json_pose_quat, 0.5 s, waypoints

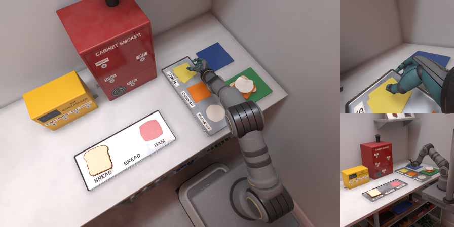R 682 -162 56, 74 39 -55, 45 -89 -3, 25, tips 13 13 105, 13 66 105, 5 37 62. Base. Camera 229 239 871, 32 -20 -93, -53 -85 -1
{"arm": {"position": [0.682, -0.162, 0.056], "rotation": [0.125, -0.858, -0.197, -0.457], "gripper": 0.025, "thumb": [0.013, 0.013, 0.105], "index": [0.013, 0.066, 0.105], "middle": [0.005, 0.037, 0.062]}, "base": [0.000, 0.000, 0.000]}

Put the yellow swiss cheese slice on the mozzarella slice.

{"arm": {"position": [0.694, -0.154, 0.017], "rotation": [0.113, -0.862, -0.183, -0.460], "gripper": 0.026, "thumb": [0.013, 0.012, 0.105], "index": [0.012, 0.066, 0.106]}, "base": [0.000, -0.001, 0.000]}
